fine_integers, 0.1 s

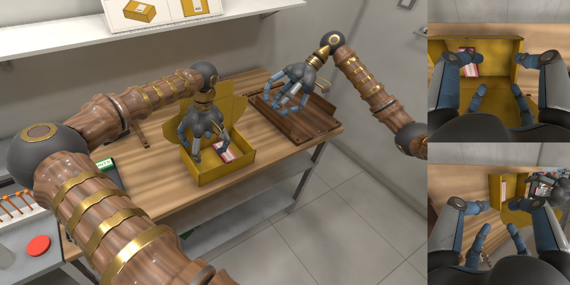R 701 -281 1043, 0 71 -70, 71 50 50, 64, tips 0 -42 179, 42 0 179, 0 42 179, -42 0 178. L 695 32 972, 1 -1 -100, -71 70 -1, 96, tips 0 58 179, 58 0 179, 0 -58 179, -57 0 179. Base. Camera 164 308 1607, 60 -36 -72, -49 -87 3
70059,-28117,104342,-10176,-24528,-10235,6400,0,-4156,17855,4182,-7,17864,46,4204,17871,-4209,11,17842,69491,3203,97162,-12125,28949,-108,9593,0,5771,17877,5785,-21,17877,-1,-5783,17895,-5725,30,17916,0,0,0

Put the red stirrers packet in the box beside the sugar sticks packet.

70074,-28126,104336,-10180,-24531,-10230,6430,0,-4221,17846,4190,-7,17859,39,4217,17868,-4222,17,17840,69269,8426,97290,-12145,28990,-7,9601,0,5760,17879,5824,23,17865,72,-5798,17925,-5766,19,17923,3,-3,-1
